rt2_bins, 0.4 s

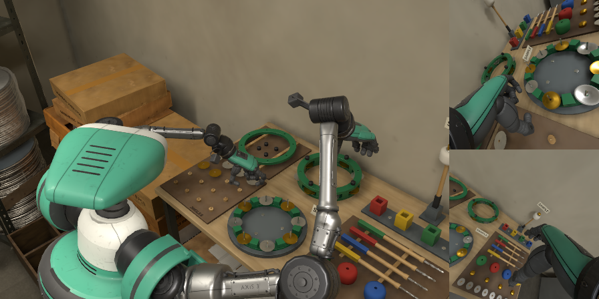R 536 -307 417, 0 0 -100, 100 0 0, 96, tips 15 -12 123, 21 106 124, 4 106 125, -13 107 122, -28 104 102. L 585 81 68, -4 -6 -100, -66 75 -2, 32, tips 16 -14 108, 15 -80 109, 6 -44 74, -10 -40 66, -21 -39 59. Base. Camera -223 -769 1107, 52 61 -60, 73 -68 -6

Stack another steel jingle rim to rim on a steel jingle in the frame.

0 128 128 128 128 128 128 0 128 128 128 128 128 128 128 128 128 128 128 128 128 128 128 165 152 123 136 124 186 170 128 128 128 128 128 128 128 128 128 128 128 128 128 128 128 128 128 128
